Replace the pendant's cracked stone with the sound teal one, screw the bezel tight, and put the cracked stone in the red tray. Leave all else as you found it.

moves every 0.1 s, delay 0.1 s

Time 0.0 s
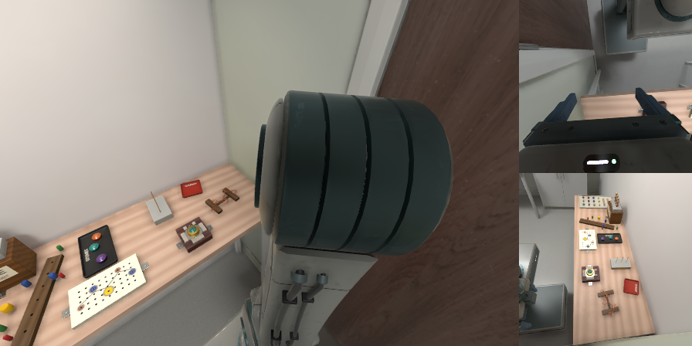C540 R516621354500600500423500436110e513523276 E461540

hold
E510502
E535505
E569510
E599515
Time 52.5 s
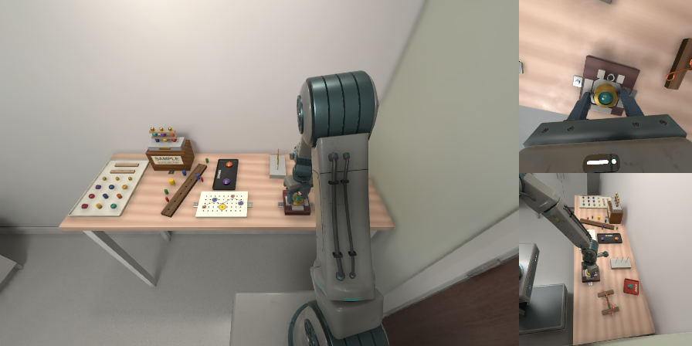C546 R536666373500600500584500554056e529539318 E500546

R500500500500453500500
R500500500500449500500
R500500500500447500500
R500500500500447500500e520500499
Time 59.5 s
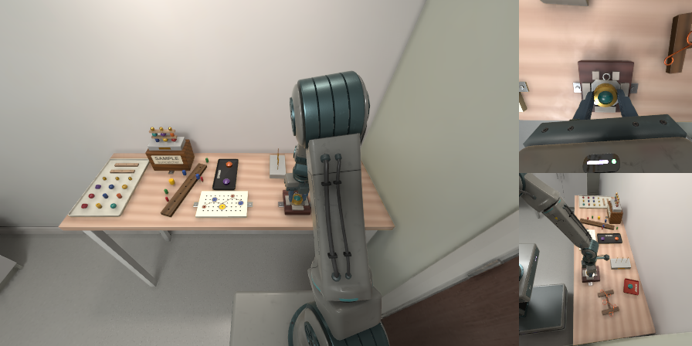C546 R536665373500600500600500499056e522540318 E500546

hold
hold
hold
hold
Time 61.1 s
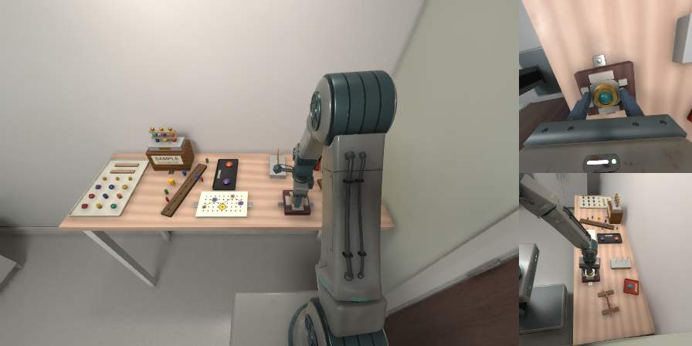C546 R536666373500600501490499600056e536538318 E500546

R500500500500447500500
R500500499500446500500
R501500499500446500500
R500500500500447500500
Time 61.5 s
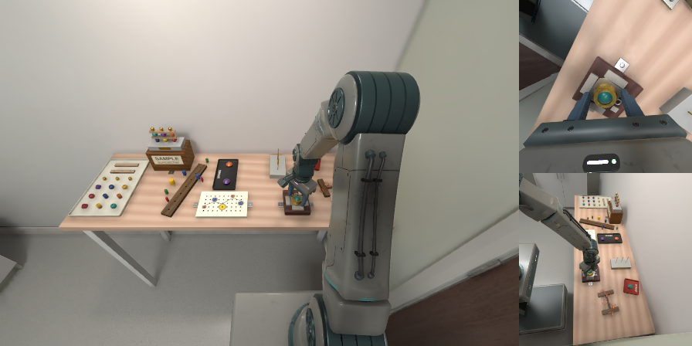C546 R536666373500600500422500562056e543538318 E500546

R500500500500447500500
R500500500500447500500
R500500500500447500500
R500500501500446499500e521504500
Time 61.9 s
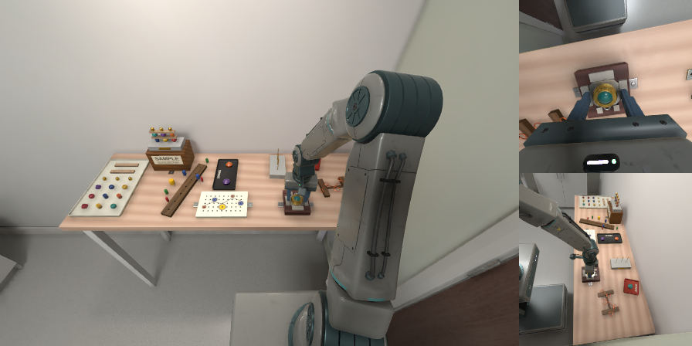C546 R536666373500600500401500487056e550539318 E500546

R500500500500446499500
R500500500500447500500
R500500500500447500500
R500499500500447500500
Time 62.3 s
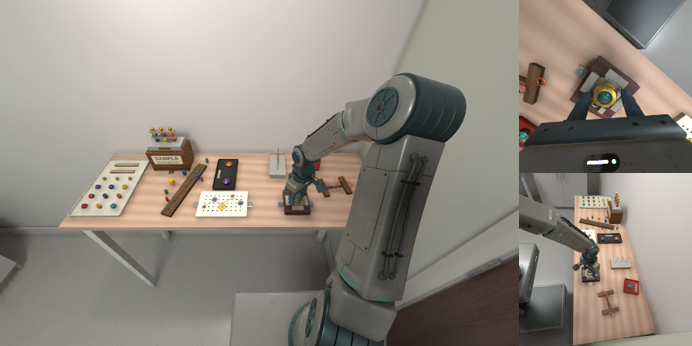C546 R536666373500600500440500420056e559541319 E500546

R500500500500447500500
R500500500500446500500
R500500500500446499500
R500500500500447499500
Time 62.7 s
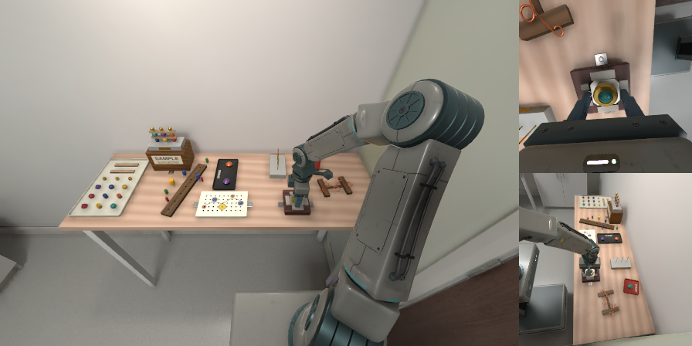C546 R536665373500600500517500401056e567544319 E500546

R500500500500447500500
R500500500500447500500
R500500500500450500500e523513501
R500500500500455500500
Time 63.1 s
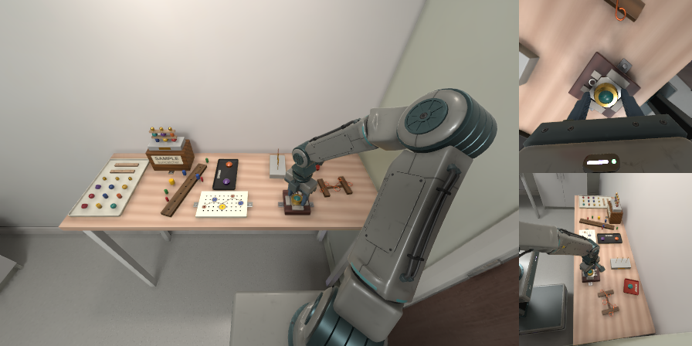C546 R536665373500600500587500450056e576549320 E500546

R500500500500466500500
R500500500500477500500
R500500499500488500500
hold
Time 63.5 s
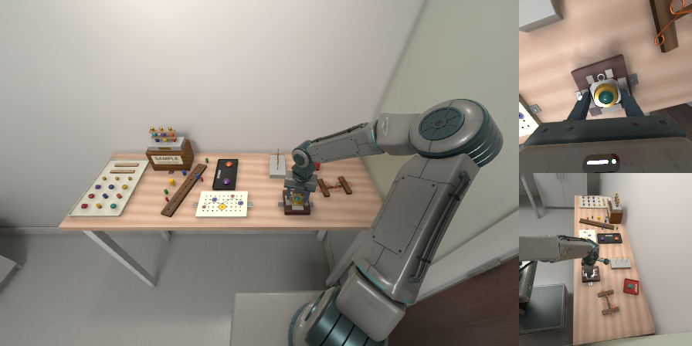C546 R536665373500600500599500486056e581552320 E500546

R500500500
R500500500500500500473
hold
R500500500
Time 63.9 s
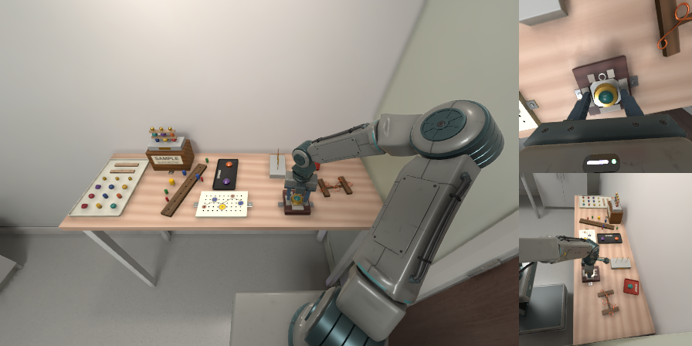C546 R536665373500600500599500486044e581552320 E500546

hold
hold
hold
R500501500500509500500
R500501500500518500500
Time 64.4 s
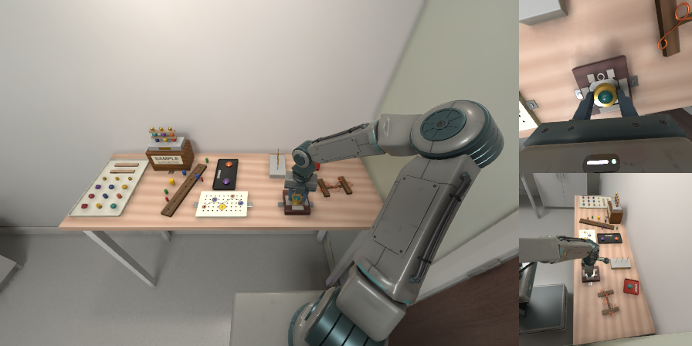C546 R536665373500600500598500481043e580552320 E500546

R500501500500531500500
R500501500500542500500
R500501500500550500500
R500501500500553500500
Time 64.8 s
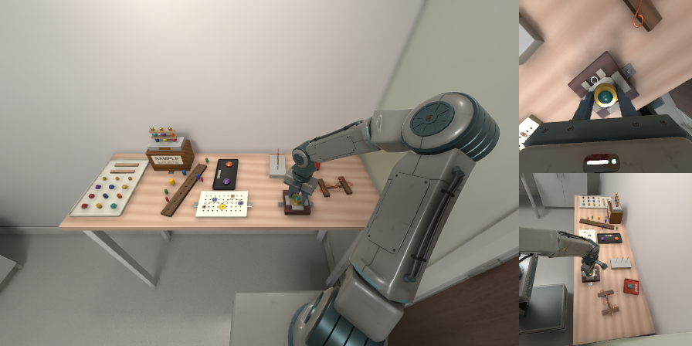C546 R536665373500600500572500430043e573547319 E500546

R500501500500555501500
R500501500500555501500e482492499
R500501500500555500500
R500501500500555500500
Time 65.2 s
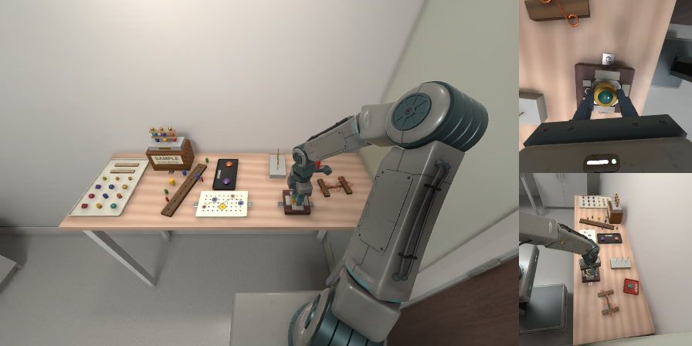C546 R536665373500600500498500400043e564543319 E500546

R500501500500556500500
R500501500500555500500
R500501500500555500500
R500501499500555500500
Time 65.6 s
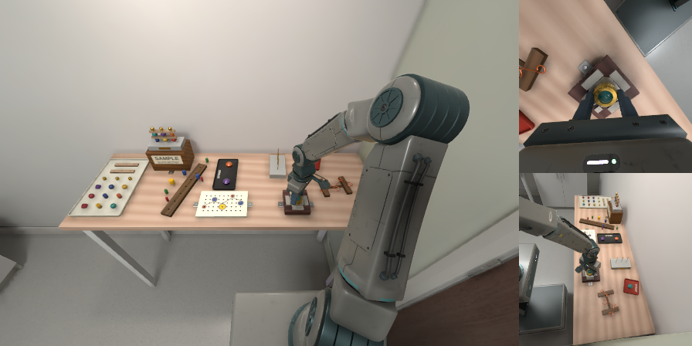C546 R536665373500600500419500442043e555540319 E500546

R499501499500555500500
R499501499500555500500e484497500
R499501499500555500500
R499501499500555500500
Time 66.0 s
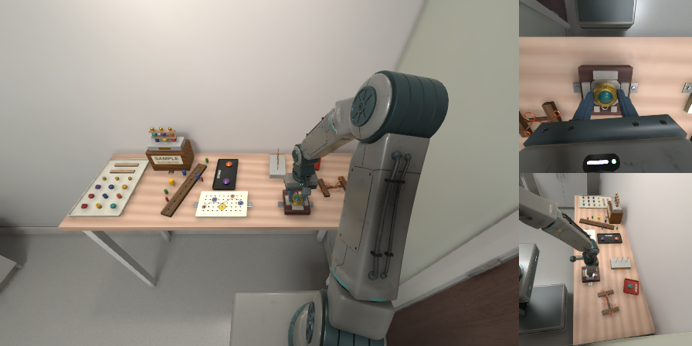C546 R536665373500600500402500520043e547539318 E500546

R499501499500555500500
R499501499501555500500
R499501499501555500500
R499501499500555500500
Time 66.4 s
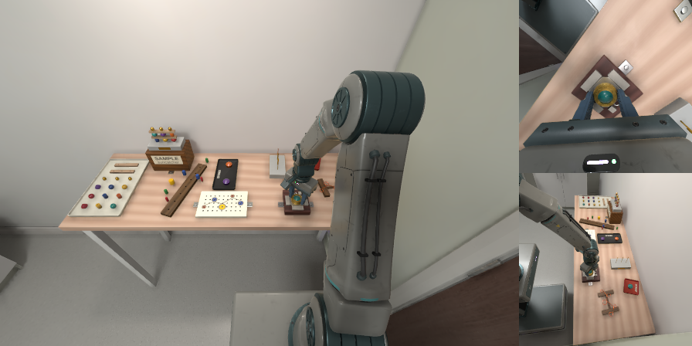C546 R536665373500600501440500580043e539538318 E500546

R499501500500555501500
R499501500500555501500
R499501500500555500500
R499501500500555500500
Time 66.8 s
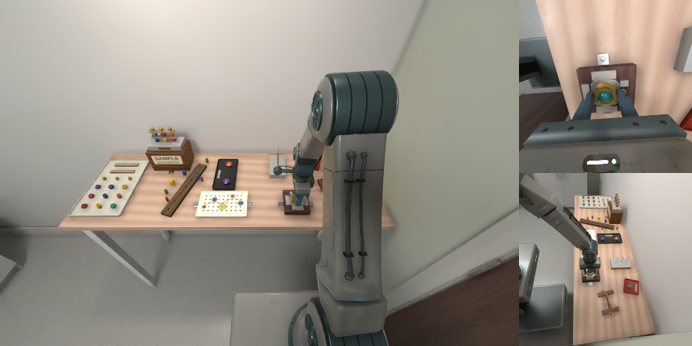C546 R537665373500600500528500596043e531539318 E500546

R499501500501555500500e485501500
R499501500501555500500
R499501500501552500500
R499501500500547500500
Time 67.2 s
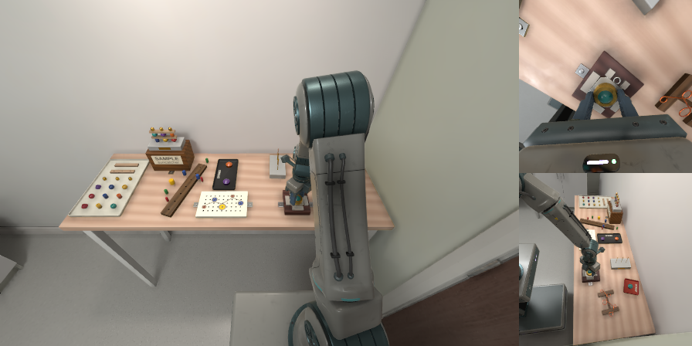C546 R536666373500600500588500547043e524539318 E500546

R499501500500541500500
R499501500501534500500
R499501499500528500500
R499501499500521500500
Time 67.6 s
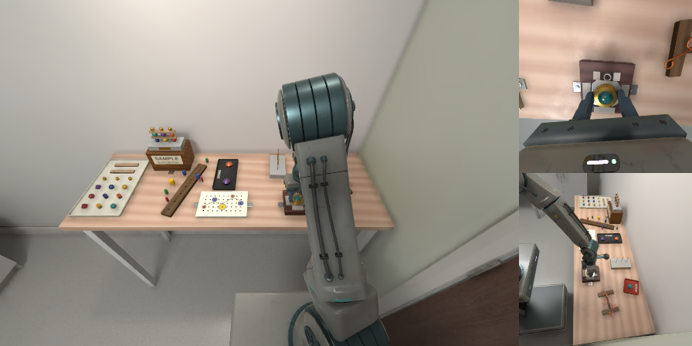C546 R536666373500600500600500508044e519541318 E500546

R499500500500514500500
hold
hold
R499501499500510500500
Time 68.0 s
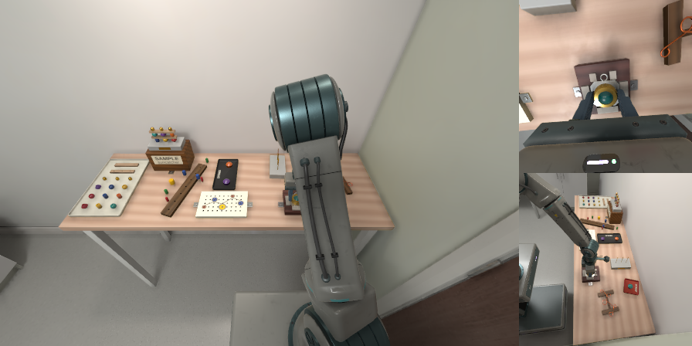C546 R536666373500600501600500497044e518541318 E500546

R499500499500516500500e488504500
R499500499499512501500
hold
R499500499500502500500
